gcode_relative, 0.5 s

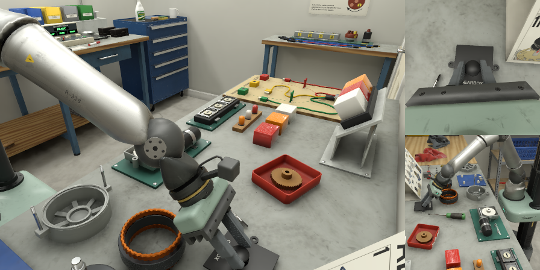R 665 237 30, 62 11 -78, 17 -99 0, 33. Base. Camera 784 -44 415, -50 72 -48, 82 57 0

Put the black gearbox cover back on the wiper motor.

G91 G1 X-26.5 Y10.2 Z65.4 A0.0 B0.0 C0.0 S27.0
